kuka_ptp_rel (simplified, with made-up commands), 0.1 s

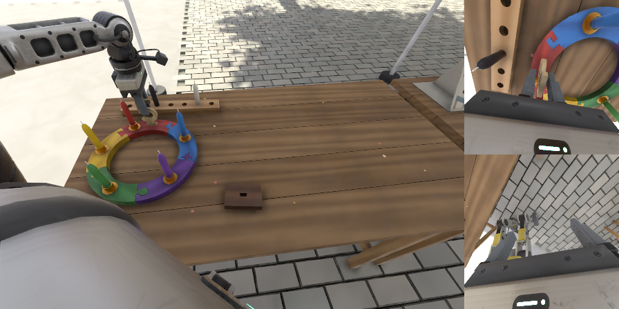R joints -6 104 31 121 -65 103 -142, 306 -352 287, 0 0 -100, 0 -100 0, 110. L joints 74 84 -81 88 -91 83 -47, 388 516 87, 0 0 -100, -78 -63 0, 23. Torso joints 389. Base. Head 31 50. Camera 106 40 457, 55 33 -77, 52 -85 0

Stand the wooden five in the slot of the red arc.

R: PTP_REL {A1 -0.04, A2 0.05, A3 0.01, A4 -0.01, A5 0.02, A6 -0.04, A7 0.00}
L: PTP_REL {A1 0.83, A2 0.17, A3 0.90, A4 0.18, A5 0.07, A6 1.74, A7 -0.01}
